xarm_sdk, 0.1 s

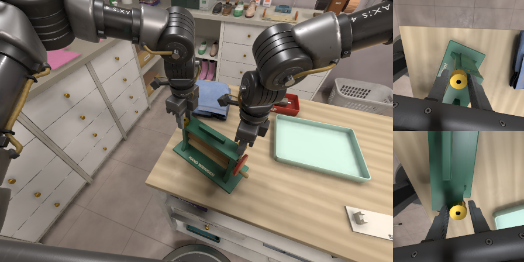R 445 -100 165, 0 0 -100, 95 -31 0, 36. L 527 89 165, 0 0 -100, 90 -43 0, 36. Base. Camera 127 8 589, 65 7 -76, 10 -99 0
right.set_servo_cartesian([445.0, -99.5, 164.7, -179.9, 0.2, 72.2])
right.set_gripper_position(279)
left.set_servo_cartesian([527.5, 89.1, 164.6, 179.9, 0.1, 64.7])
left.set_gripper_position(279)
base.move(0.0, 0.0, 0.0)

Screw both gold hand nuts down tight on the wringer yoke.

right.set_servo_cartesian([445.0, -99.5, 165.1, -180.0, 0.2, 102.2])
left.set_servo_cartesian([527.9, 88.5, 164.7, 179.9, 0.1, 94.7])
